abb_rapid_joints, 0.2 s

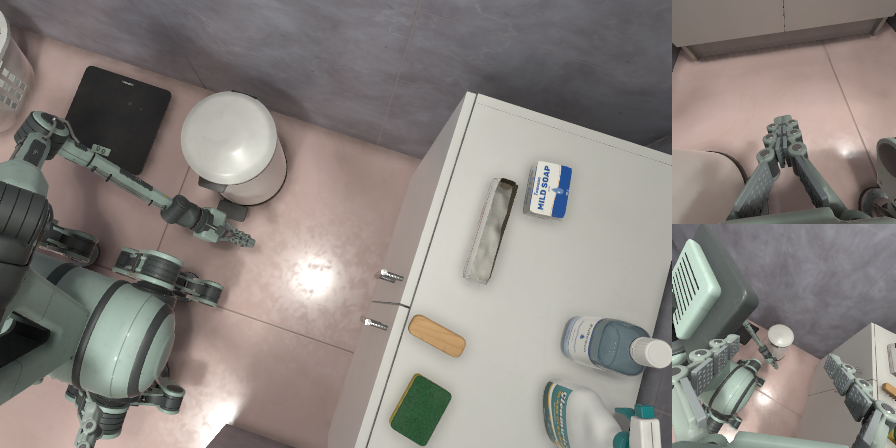R joints 105 29 -42 98 -45 86 -15, 338 29 1075, -24 78 -58, 94 33 5, 116. L joints -35 29 -9 92 -10 -10 -136, 339 326 195, 69 -5 -72, 3 -100 9, 0. Torso joints 98. Camera 617 254 1727, -4 13 -99, 95 32 1
T_ROB_R: MoveAbsJ [105.0,29.1,-42.3,97.7,-44.5,86.5,-15.3], vmax, fine, tool0;
T_ROB_R: g_MoveTo 116.0;
T_ROB_L: MoveAbsJ [-35.3,29.1,-9.4,92.0,-9.8,-10.4,-135.6], vmax, fine, tool0;
T_ROB_L: g_MoveTo 0.0;
Set_torso [97.8];

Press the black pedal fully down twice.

T_ROB_L: MoveAbsJ [-37.9,24.2,-5.1,88.3,-13.3,-9.6,-135.0], vmax, fine, tool0;
T_ROB_L: g_MoveTo 0.4;
